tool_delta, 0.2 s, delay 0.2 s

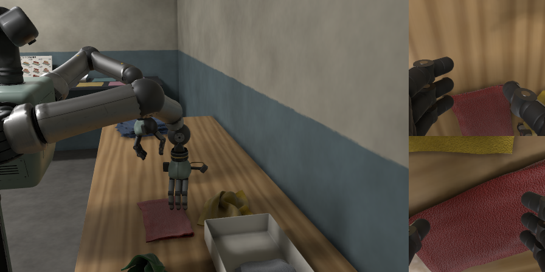R -84 595 1212, 0 100 1, -8 1 -100, 96, tips 0 -60 145, 23 53 146, 0 54 146, -23 54 147. L -213 508 1443, 16 99 3, 99 -16 -2, 51, tips 0 37 145, 23 -32 147, 0 -32 147, -23 -32 147. Base. Camera 674, 0 29 96, 100 0 0

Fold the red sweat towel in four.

R482535485501503532471t500512500i500482500m500482500r500482500 L466493514502499494486t500491499i500507500m500507499r500505499
